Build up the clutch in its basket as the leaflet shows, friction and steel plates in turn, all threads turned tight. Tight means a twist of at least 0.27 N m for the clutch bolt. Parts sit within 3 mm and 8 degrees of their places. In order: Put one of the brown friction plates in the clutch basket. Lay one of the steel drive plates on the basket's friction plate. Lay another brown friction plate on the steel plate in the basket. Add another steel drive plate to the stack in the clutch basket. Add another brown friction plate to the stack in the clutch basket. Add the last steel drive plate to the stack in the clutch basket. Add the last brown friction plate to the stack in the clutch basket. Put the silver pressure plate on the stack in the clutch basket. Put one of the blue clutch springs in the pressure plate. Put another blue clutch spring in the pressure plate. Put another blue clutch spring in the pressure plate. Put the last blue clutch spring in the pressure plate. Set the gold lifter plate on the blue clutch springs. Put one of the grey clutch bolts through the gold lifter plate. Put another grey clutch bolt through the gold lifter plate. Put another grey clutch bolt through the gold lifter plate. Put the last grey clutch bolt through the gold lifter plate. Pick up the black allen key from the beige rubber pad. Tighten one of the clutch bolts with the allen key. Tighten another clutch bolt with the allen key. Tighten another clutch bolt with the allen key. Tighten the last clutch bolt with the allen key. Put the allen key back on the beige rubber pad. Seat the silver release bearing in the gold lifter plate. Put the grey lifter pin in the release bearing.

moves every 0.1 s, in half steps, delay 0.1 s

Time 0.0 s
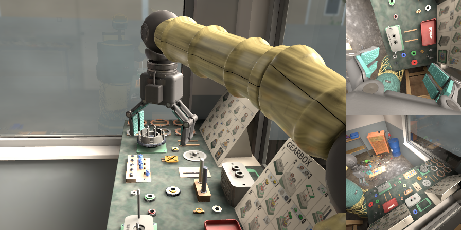C519 R496566411500600501592500461112e548529305

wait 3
Re502494500
hold
Re506490499
R498502500e506486501
Re506482499
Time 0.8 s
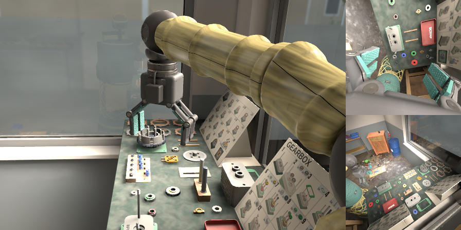C519 R496565411500600501592500461112e549527304

Re506484499
Re508482501
Re508478501
Re508476501
Re508476501
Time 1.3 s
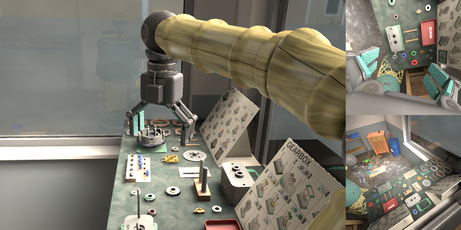C519 R496566411500600501592500461112e551522305

Re510474501
Re510470501
R500500498e510468501
Re510470503
Re510470503
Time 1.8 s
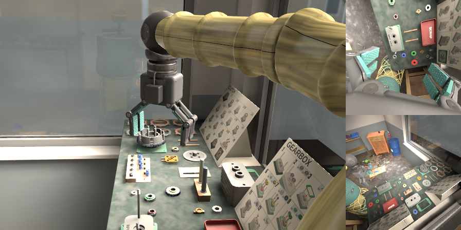C519 R496566411501600501592500461112e553514305

Re508468505
R498500500e508468505
Re508468505
Re508468505
Re508468505
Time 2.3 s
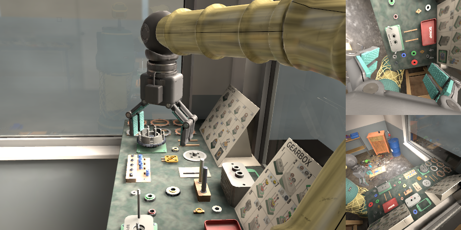C519 R496566411500600501592500461112e556505307

Re508468505
Re506468505
Re506470505
Re507470507
R500500498e507470507
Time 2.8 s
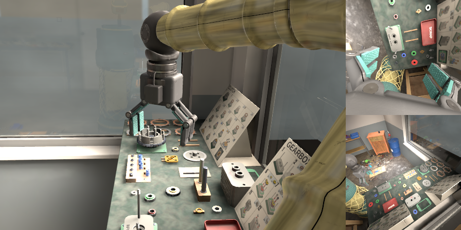C519 R496566411500600501592500461112e558496308

Re507470507
Re507470507
Re505470510
Re505470510
Re505470510
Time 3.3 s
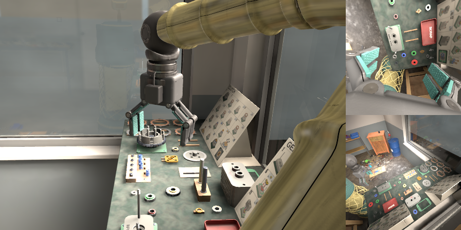C519 R496566411500600501592500461112e559488311

Re505470510
R498498500e505470510
Re505470512
Re505470512
Re505474510
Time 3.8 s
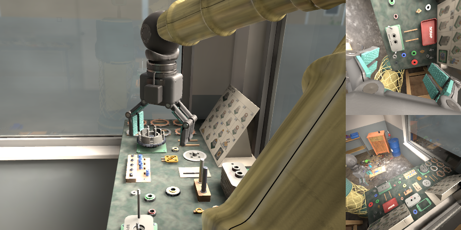C519 R496566411500600501592500461112e561480314

Re503480508
R500498498e503482506
Re503484506
Re503486506
hold
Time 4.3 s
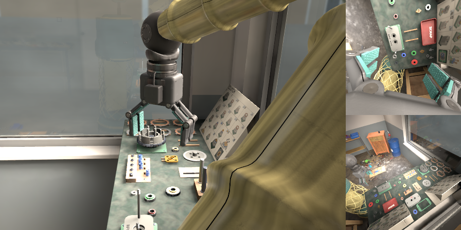C519 R496566411500600501592500461112e561474316

Re500492502
hold
R498496500
hold
hold
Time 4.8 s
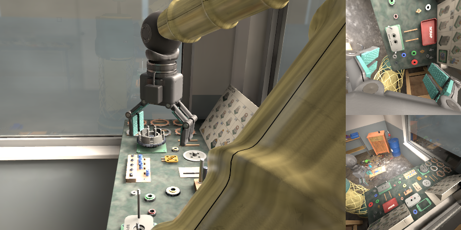C519 R496566411500600501592500461112e561472317

hold
E504507
E516530
E533561
E548589
E554600
E548590
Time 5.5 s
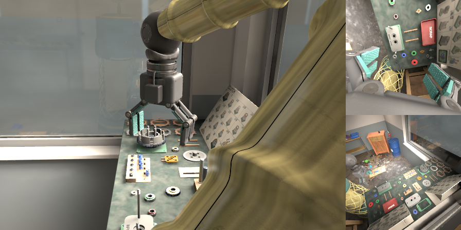C519 R496566411500600501592500461112e561472317

E533561
hold
hold
hold
hold
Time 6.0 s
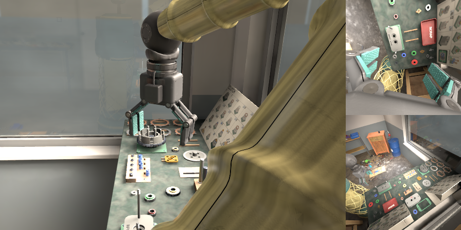C519 R496565411500600501592500461112e561472317

hold
hold
R506502489500502500500
R515504477500504500500
R527506457500506500500
R541508441500508500500e538500445
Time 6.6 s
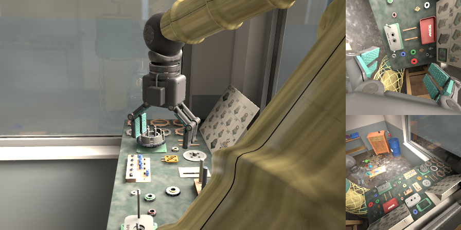C519 R498566407500600501591500459112e563472314

R548508428500510500500e547506430
R554512419498510500500e547510420
R556512418498510500500e545514413
R556510420498512500500e543518411
R554510419498512500500e542522409
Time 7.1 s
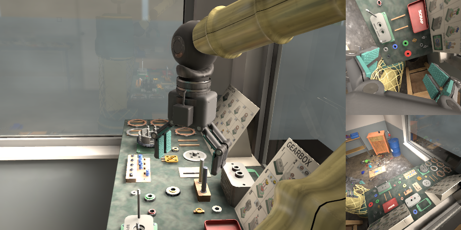C519 R513569387500600501587500450112e575474294

R554512417498512500500e542528407
R556512418498510498500e541534404
R556510418498510498500e539542402
R556510420498512500500e537550400
R556512420498512500500e536558397
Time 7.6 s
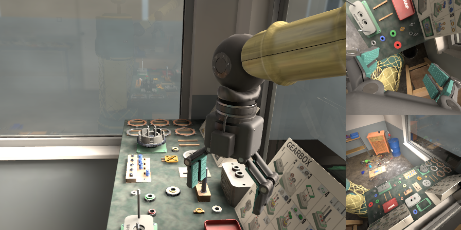C519 R528573364500600501581501441112e587484266

R556512418498512498500e534570397
R554510419498510498500e532582398
R545508432496508499500e528582416
R538508445496508499500
R535508450496508497500e524594442
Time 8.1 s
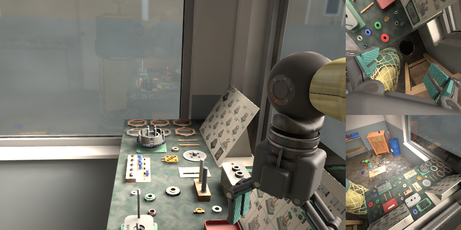C519 R542576343499600501575501434112e597506238

R535506450498508498500e529626449
R537506449498508498500e526640456
R535508448498506500500e516640462
R535508450498506500500e507642467
R538508447496508497500
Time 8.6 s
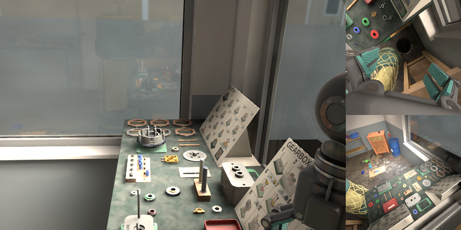C519 R552578329499600501570502429112e604542223

R539508443496508497500e489622465
R532506454496506497500
R524506462496506497500
R516504473498504500500e488538481
R515500479498504500500
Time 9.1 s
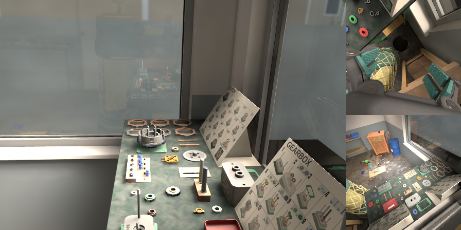C519 R560580316500600501565501424112e601573215

R515502479e490516481
R517502479498502498500e488502471
R515502479498504498500e486496468
R510502482e488500471
R507502487e492502482
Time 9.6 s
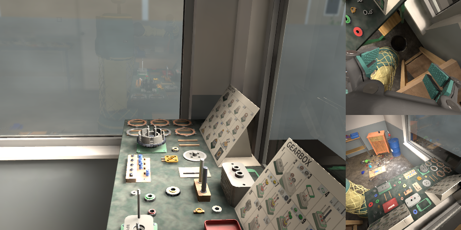C519 R565581310500600500563500422112e597577208

hold
hold
R498498500
hold
hold
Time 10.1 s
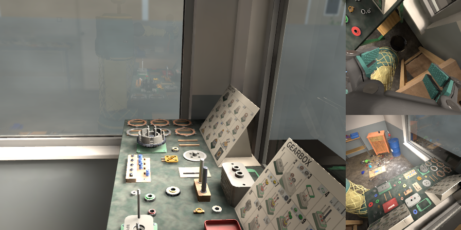C519 R566581309500600500563500422112e596577206

hold
R500500502 B500500503
B499500510
B498500519
B497500528
R497500503 B497500536
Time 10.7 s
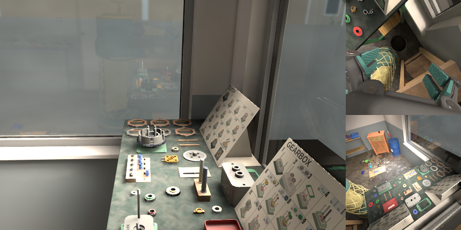C519 R564581313500600500565500424112e598577211

B496500543
B495500550
B495500557
R497498501 B495500563
B494500568
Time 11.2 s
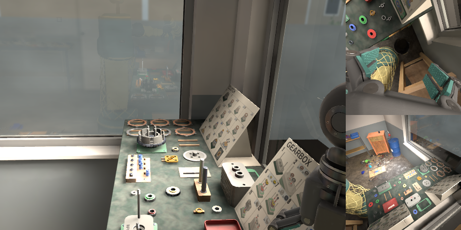C519 R554582335500600500578500437112e605577240

B493500572
B493499576
B493499579
B492499580
B492499580
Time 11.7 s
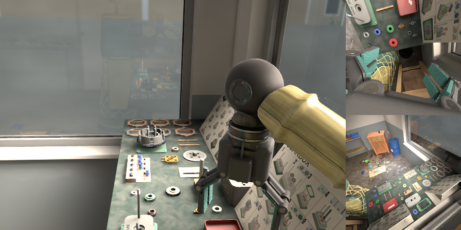C519 R529581366500600500592500461112e605576289

B493499580
R497498500 B493499579
B493499577
B493499574
B494499569
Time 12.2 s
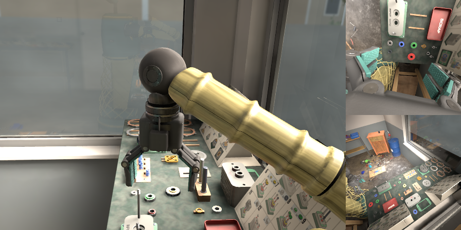C519 R494581390500600500600500491112e590576339

B494500565
R499500498 B495500559
B495500553
B496500547
B497500540
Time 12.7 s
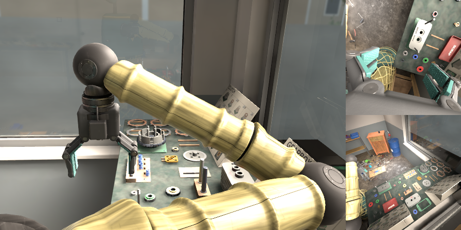C519 R462582400500600500599500515112e567576374

R500500500 B497500532
B498500523
B499500514
R502498498 B499500506
B503500501
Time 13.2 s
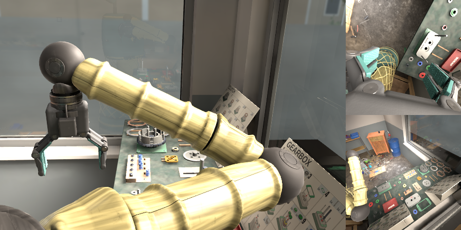C519 R447582402500600500597500526112e554577388

B509500497
B516500494
B523500492
B530499490
B537499487
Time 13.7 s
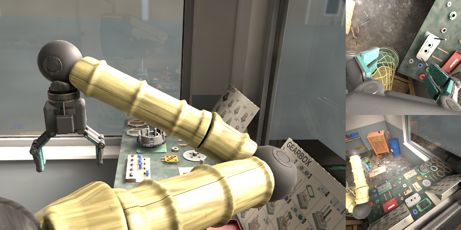C519 R445581406500600500597500525112e552577391

B542499487
B548499486
B553499484
B557499482
R500500500 B562499480
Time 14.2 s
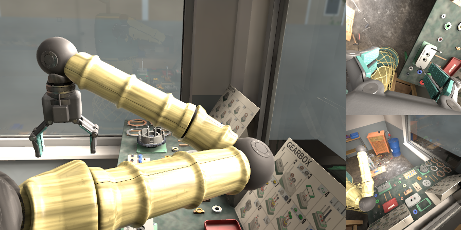C519 R437581423500600500598500519112e543577402

B565499479
B567498478
R500500500500502500500 B569498477
B571498478
B571498478
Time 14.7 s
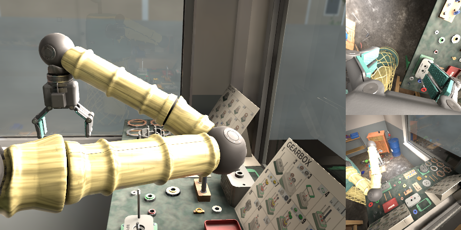C519 R428581449500600500600500510112e532577419

B570499478
B569499478
B568498477
B565498478
B562499481
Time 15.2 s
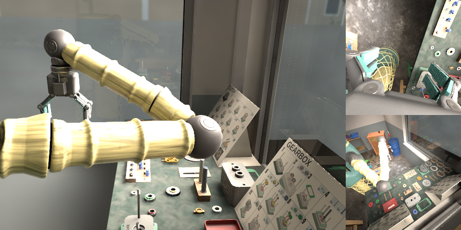C519 R421581478500600500600500501112e521577438

B558499483
R497498499 B553499482
B548499484
B543499486
B537499488
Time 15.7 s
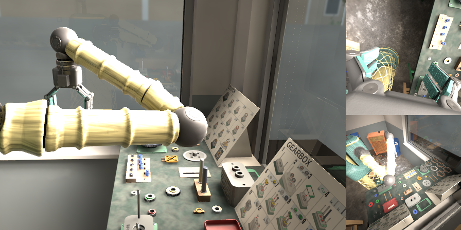C519 R416581502500600500600500494112e513577455

B531499491
B524500493
B517500496
B510500497
hold
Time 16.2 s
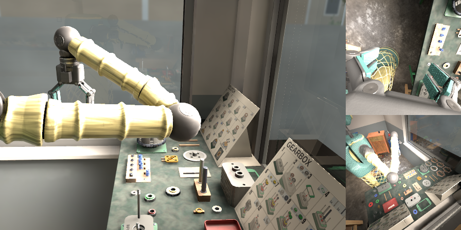C519 R414582514500600500600500490112e510577464

B501500498
B501500497
B502500497
B503500497
B504500498
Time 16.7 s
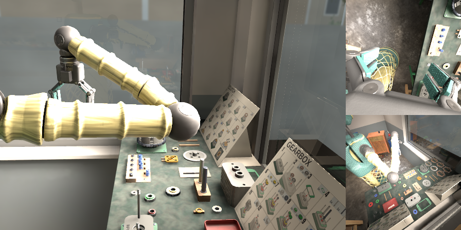C519 R414581515500600500599500490112e509577464

B505500498
R497500499 B505500498
B506500498
B507500498
B508500498
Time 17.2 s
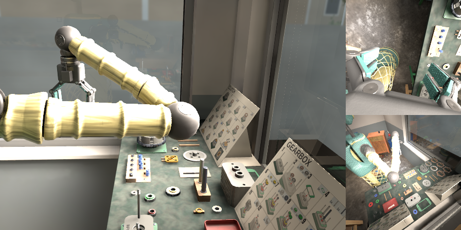C519 R414582517500600500599500489112e509577466

B509500497
B509500497
B509500497
B510500497
B510500497
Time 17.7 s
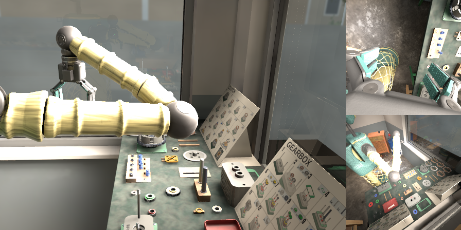C519 R414582520500600500599500488112e508577468

B510500497
B511500497
B511500496
B511500496
B510500497
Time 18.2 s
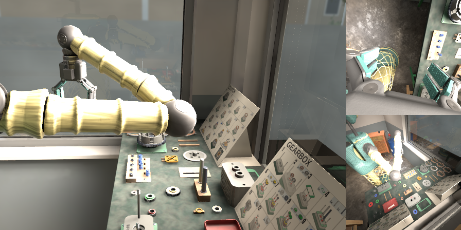C519 R413582525500600500599500487112e507577471

B510500497
B510500496
B510500497
B509500497
B509500497
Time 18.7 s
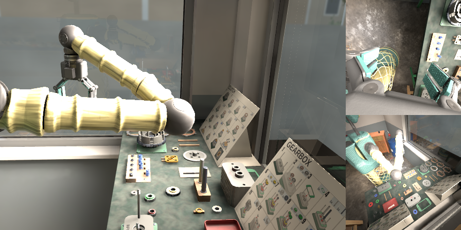C519 R413582529500600500599500485112e506577475

B508500497
B507500497
B507500497
B507500497
B507500497
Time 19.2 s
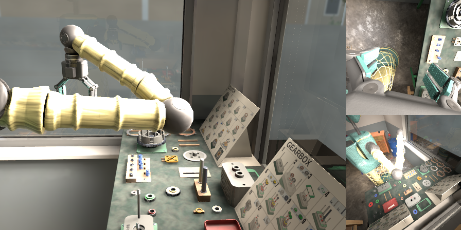C519 R413582533500600500599500485112e505577477

B506500497
B504500498
B503500499
hold
hold
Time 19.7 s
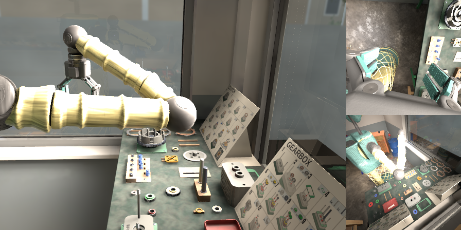C519 R415582535500600500599500484112e505575480

hold
hold
hold
hold
hold
